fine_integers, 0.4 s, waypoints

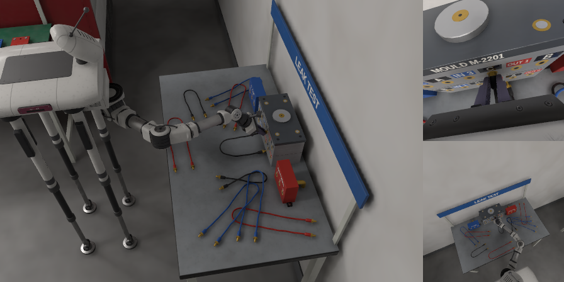R 961 -175 127, 70 -1 -72, -1 -100 1, 14. Base. Camera 517 -1439 1621, 9 64 -76, 99 -16 -2
96147,-17509,12658,29009,-61,11771,1399,0,0,0

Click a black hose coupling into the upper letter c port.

96215,-17467,12661,29001,-41,11771,2898,-57,2,-4
